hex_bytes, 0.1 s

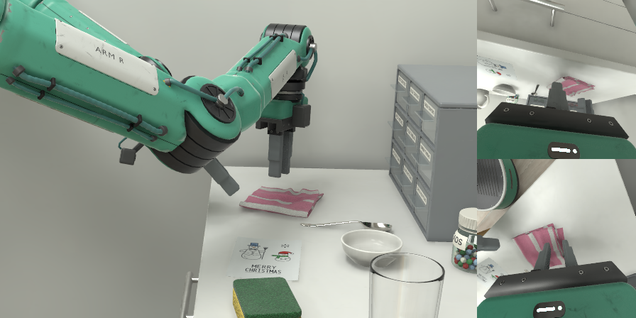R 79 395 1301, -3 100 -8, 46 8 89, 25. L -5 394 1198, 65 76 3, -4 0 100, 0. Camera 440, 1 28 96, 100 -2 0

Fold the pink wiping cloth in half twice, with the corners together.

848805833814805801C5C800800800800800800FEF
